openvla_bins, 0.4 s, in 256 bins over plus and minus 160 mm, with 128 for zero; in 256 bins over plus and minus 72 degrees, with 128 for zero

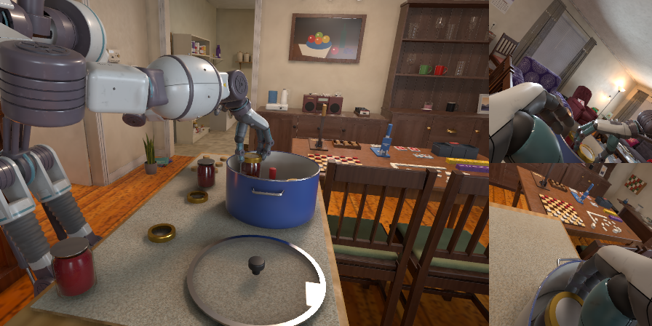R 24 -26 957, -5 95 32, 79 -16 60, 63, tips 20 15 153, 33 98 155, 9 98 155. L -62 -214 1195, -17 54 -83, -97 5 24, 85, tips 21 -5 153, 33 -110 154, 9 -110 154. Base. Camera 442, 4 -95 -32

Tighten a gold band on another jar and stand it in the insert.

127 156 137 128 128 128 102 128 128 128 128 128 128 128 128 128 128 128 128 128 128 128 181 128 128 128 128 128 128 128 128 128 128 128 128
